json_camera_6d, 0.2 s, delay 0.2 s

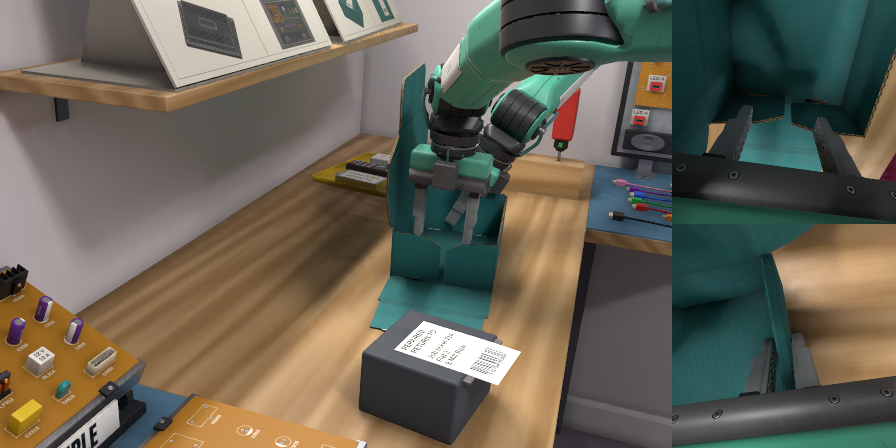R 211 -15 1276, -45 79 43, 28 -33 90, 16. L 159 10 1060, -6 93 36, 93 18 -31, 62. Base. Camera 468, 5 -93 -36
{"right": {"position": [0.211, -0.015, 1.276], "rotation": [-0.849, -0.523, 0.075, 0.284, -0.332, 0.900], "gripper": 0.016}, "left": {"position": [0.159, 0.010, 1.060], "rotation": [0.353, -0.321, 0.879, 0.933, 0.183, -0.308], "gripper": 0.062}, "base": [0.000, 0.000, 0.000]}

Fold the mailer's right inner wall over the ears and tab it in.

{"right": {"position": [0.209, -0.013, 1.280], "rotation": [-0.847, -0.525, 0.083, 0.292, -0.330, 0.898], "gripper": 0.008}, "left": {"position": [0.157, 0.025, 1.063], "rotation": [0.353, -0.323, 0.878, 0.934, 0.165, -0.315], "gripper": 0.064}, "base": [0.000, 0.000, 0.000]}
